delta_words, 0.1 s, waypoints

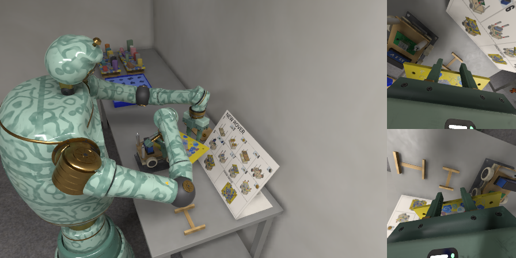R -52 800 876, 6 99 8, -78 0 63, 42. L 46 793 1002, -6 100 -7, 78 0 -62, 42. Base. Camera 1008, 4 59 80, 100 -6 0

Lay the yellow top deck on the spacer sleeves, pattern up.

R right 7 up 2 away 6 tipaway 1 tipright 1 close 1 L left 5 down 1 near 12 tipnear 2 tipleft 1 B500500523
